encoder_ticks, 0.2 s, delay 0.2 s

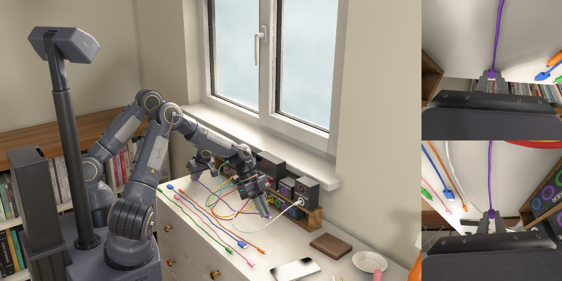R joints -46 60 -56 89 -9 49 93, 540 -240 83, 10 -54 -84, 98 19 0, 13. L joints -16 55 -13 84 -49 62 130, 540 250 21, 0 55 -84, -100 0 0, 17. Torso joints 512. Base. Camera -312 -1281 927, 48 79 -39, 84 -54 -4
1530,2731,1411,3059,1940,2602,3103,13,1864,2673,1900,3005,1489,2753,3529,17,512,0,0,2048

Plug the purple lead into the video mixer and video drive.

1482,2641,1408,3107,1878,2563,2998,0,1792,2547,1933,3111,1467,2791,3498,0,512,0,0,2048
